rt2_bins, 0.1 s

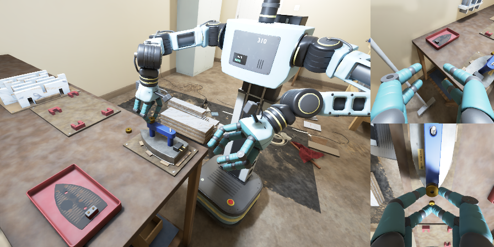R 549 -134 125, 3 -12 -99, 98 22 0, 19, tips 19 -17 130, 19 17 130, -19 5 125, -19 -6 126. L 564 200 179, 72 -39 -57, -48 -88 0, 39, tips 19 28 131, 19 -28 131, -19 -28 131, -19 28 131. Base. Camera 866 358 491, -60 -57 -57, -71 70 5

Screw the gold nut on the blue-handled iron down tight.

0 125 129 128 128 128 85 247 128 128 128 128 128 128 128 128 128 128 128 128 128 128 128 128 128 128 165 128 128 128 128 128 128 128 128 128 128 128 128 128 128 128
